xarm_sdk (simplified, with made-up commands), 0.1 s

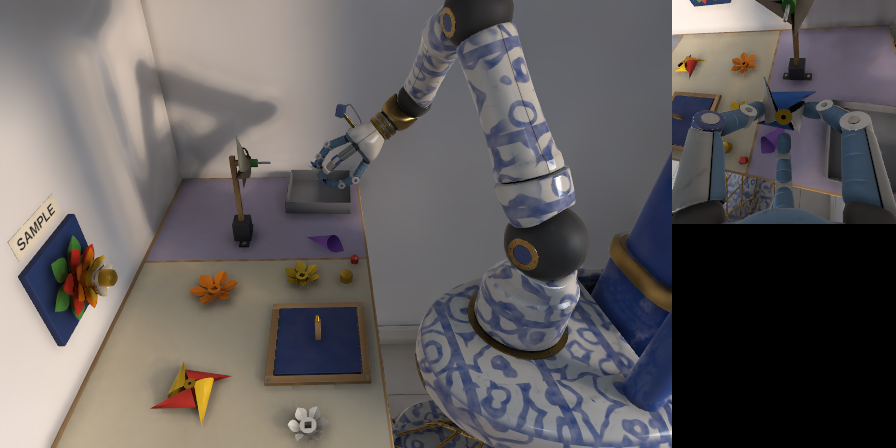R 349 -391 162, 78 16 -60, -23 -82 -52, 44, tips 0 -32 146, 27 16 146, -23 13 145. Base. Camera 413 467 660, -8 -80 -59, -100 10 0
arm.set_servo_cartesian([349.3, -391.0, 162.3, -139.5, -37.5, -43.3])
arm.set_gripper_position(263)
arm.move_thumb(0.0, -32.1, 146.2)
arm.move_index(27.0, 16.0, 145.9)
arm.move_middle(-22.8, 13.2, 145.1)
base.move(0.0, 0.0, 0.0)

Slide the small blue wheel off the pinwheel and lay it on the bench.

arm.set_servo_cartesian([337.5, -393.9, 153.4, -148.7, -34.2, -33.4])
arm.set_gripper_position(173)
arm.move_thumb(0.0, -28.2, 145.3)
arm.move_index(24.3, 12.0, 144.7)
arm.move_middle(-22.5, 13.2, 145.0)
base.move(0.0, -0.2, 0.0)
